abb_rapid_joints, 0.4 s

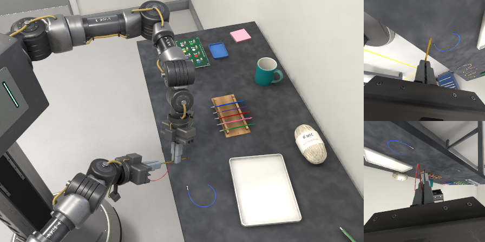R joints 71 9 -87 101 -34 -33 -113, 513 167 150, 35 74 -57, -93 19 -32, 2. L joints 81 51 -92 102 -55 6 33, 544 240 102, 14 -49 -86, 93 -22 28, 2. Torso joints 798. Camera 857 -299 1081, -29 55 -78, 90 44 -3
T_ROB_R: MoveAbsJ [70.9,8.6,-86.5,100.7,-34.3,-32.6,-113.3], vmax, fine, tool0;
T_ROB_R: g_MoveTo 2.1;
T_ROB_L: MoveAbsJ [81.3,51.0,-91.7,101.5,-54.7,5.5,32.7], vmax, fine, tool0;
T_ROB_L: g_MoveTo 2.4;
Set_torso [797.8];

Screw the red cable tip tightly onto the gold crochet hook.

T_ROB_R: MoveAbsJ [62.5,7.6,-74.4,100.0,-42.6,-35.7,-70.7], vmax, fine, tool0;
T_ROB_R: g_MoveTo 0.1;
T_ROB_L: MoveAbsJ [81.2,51.0,-91.6,101.5,-54.7,5.6,32.8], vmax, fine, tool0;
T_ROB_L: g_MoveTo 0.3;
